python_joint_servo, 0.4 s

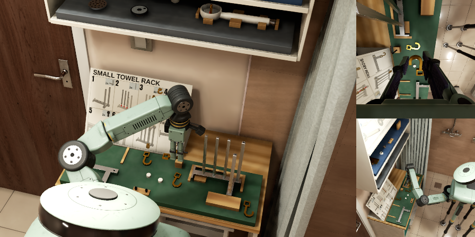R joints -48 111 67 99 65 108 32, 673 -48 207, 1 1 -100, -100 2 -1, 33. Torso joints 606. Base. Camera -354 -265 1375, 71 15 -69, 22 -97 1
arm.servo_j([-0.844, 1.943, 1.165, 1.731, 1.133, 1.880, 0.563])
arm.gripper.move(0.033)
torso.move(0.606)
base.move(0.000, 0.000, 0.000)

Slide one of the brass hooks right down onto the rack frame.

arm.servo_j([-0.708, 1.946, 1.065, 1.737, 1.132, 1.950, 0.993])
arm.gripper.move(0.000)
torso.move(0.608)
